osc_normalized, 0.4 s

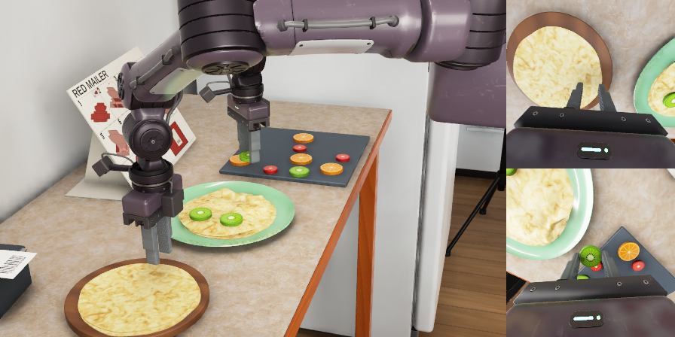R 537 -158 71, 0 0 -100, 75 -66 0, 41. L 526 254 59, 0 0 -100, -3 -100 0, 29. Base. Camera -18 1105 644, 36 -84 -41, -92 -38 -3

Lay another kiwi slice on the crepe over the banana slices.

[0.061, 0.598, -0.045, -0.005, 0.007, -0.101, 0.26, 0.000, 0.000, 0.000, 0.000, 0.000, 0.000, 0.48, 0.000, 0.000, 0.000]
